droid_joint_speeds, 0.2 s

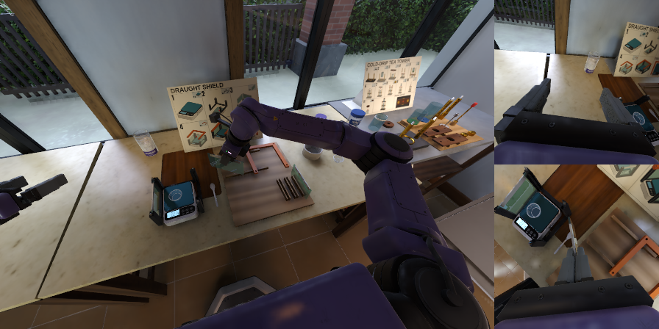R joints 91 41 99 107 62 90 -15, 520 -55 169, 24 34 -91, 81 -58 0, 6. L joints 154 -1 -46 122 130 -74 69, 523 441 230, 89 -19 -42, -21 -98 0, 94. Torso joints 640. Base. Head -16 49. Camera 125 -21 593, 63 -18 -75, -28 -96 0

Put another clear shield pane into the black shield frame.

[-0.02, -0.83, -0.01, -0.92, 0.25, -0.01, -0.99, 1.00, -0.02, 0.01, 0.01, 0.00, 0.02, 0.00, -0.02, 0.00, 0.008, 0.000, 0.000, 0.00, 0.00, 0.00]
